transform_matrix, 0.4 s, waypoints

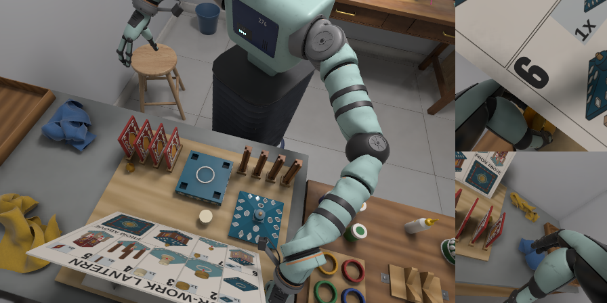R 451 -134 1052, 0 0 -100, 100 0 0, 81, tips 13 -10 103, 18 89 104, 3 90 105. L 636 542 844, 0 0 -100, -93 -38 0, 40, tips 13 -11 104, 18 -64 105, 3 -64 105. Base. Camera 721 430 1543, -40 -30 -87, -70 71 7
right matrix: 0.000 1.000 -0.003 0.451 1.000 0.000 -0.002 -0.134 -0.002 -0.003 -1.000 1.052; gripper: 0.081; thumb: 0.013 -0.010 0.103; index: 0.018 0.089 0.104; middle: 0.003 0.090 0.105
left matrix: 0.377 -0.926 0.002 0.636 -0.926 -0.377 -0.001 0.542 0.002 -0.002 -1.000 0.844; gripper: 0.040; thumb: 0.013 -0.011 0.104; index: 0.018 -0.064 0.105; middle: 0.003 -0.064 0.105
base: 0.000 0.000 0.000

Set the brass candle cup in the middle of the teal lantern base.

right matrix: 0.000 1.000 -0.002 0.451 1.000 0.000 0.000 -0.135 0.000 -0.002 -1.000 1.052
left matrix: 0.377 -0.926 0.006 0.610 -0.926 -0.377 0.001 0.534 0.001 -0.006 -1.000 0.910; gripper: 0.026; thumb: 0.013 -0.024 0.103; index: 0.018 -0.058 0.105; middle: 0.003 -0.061 0.104
base: 0.000 0.000 -0.001
